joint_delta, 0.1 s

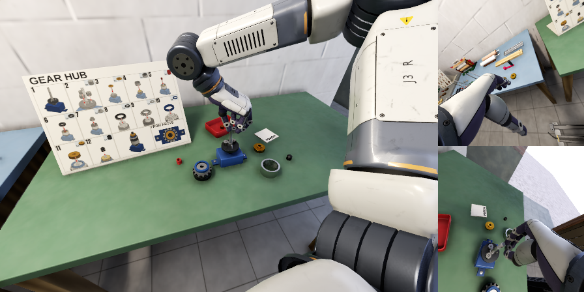R joints 145 39 -141 108 116 -107 170, 435 -325 1002, 5 -4 -100, -56 -83 0, 8, tips 15 34 124, 24 57 125, 6 59 125, -10 42 58, -22 41 53. L joints -50 83 95 110 93 -98 13, 375 501 1089, 0 0 -100, -100 0 0, 96, tips 15 12 123, 21 -106 124, 4 -106 125, -13 -107 122, -28 -104 102. Torso joints 572. Base. Head -36 41. Camera 117 -48 1292, 62 -44 -65, -58 -81 0

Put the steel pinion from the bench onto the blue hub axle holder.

R464497481520476549524492t500506499i499498499m500496498r500500500l501500500 L501499501499501499498500 B500500500
